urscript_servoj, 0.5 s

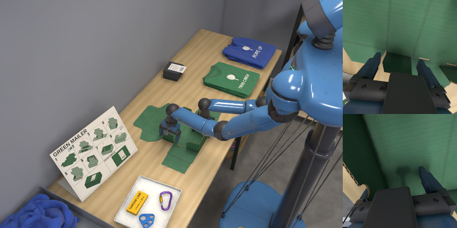R joints -22 13 78 0 -91 -68, 485 -52 795, 0 0 -100, 100 -1 0, 94. L joints -13 33 53 -1 -80 -78, 628 98 822, 10 0 -99, -99 1 -10, 94. Torso joints 727. Base. Camera 38 1212 2230, 33 -64 -70, -89 -46 1
servoj([-0.3823, 0.2332, 1.3592, 0.0016, -1.5921, -1.1815]) # right
rq_move(0) # right
servoj([-0.2202, 0.5713, 0.9173, -0.0225, -1.3933, -1.3584]) # left
rq_move(0) # left
set_torso([0.727])
set_base([0.000, 0.000, 0.0000])

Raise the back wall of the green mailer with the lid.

servoj([-0.3752, 0.2541, 1.3039, 0.0132, -1.5873, -1.1882]) # right
servoj([-0.2249, 0.5253, 1.0276, -0.0236, -1.4579, -1.3463]) # left
set_base([0.000, 0.000, 0.0002])
